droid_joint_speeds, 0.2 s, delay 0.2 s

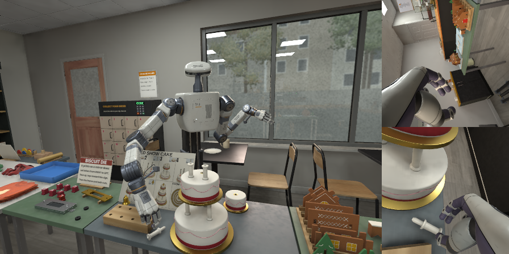R joints 42 48 -35 51 76 -65 -31, 593 -483 83, -25 4 -97, 92 32 -22, 26, tips 15 26 124, 24 67 125, 6 67 125, -10 40 66, -22 39 59. L joints -31 5 93 141 87 -74 -94, 199 547 351, 51 72 -47, -84 53 -10, 29, tips 15 -25 124, 24 -69 125, 7 -69 125, -10 -40 66, -21 -39 60. Torso joints 790. Base. Camera 1342 -608 588, -91 38 -16, 39 92 -4

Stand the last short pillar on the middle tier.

[0.01, -0.02, 0.00, -0.03, 0.00, 0.01, -0.02, 0.73, 0.000, 0.000, 0.000, 0.000, 0.000, 0.000, 0.000, 0.000, 0.000, 0.000, 0.000, 0.000, 0.000, 0.000, 0.000, 0.00, 0.00, -0.01, 0.00, -0.01, 0.00, 0.01, 0.69, 0.000, 0.000, 0.000, 0.000, 0.000, 0.000, 0.000, 0.000, 0.000, 0.000, 0.000, 0.000, 0.000, 0.000, 0.000, 0.000, 0.000, 0.000, 0.00]
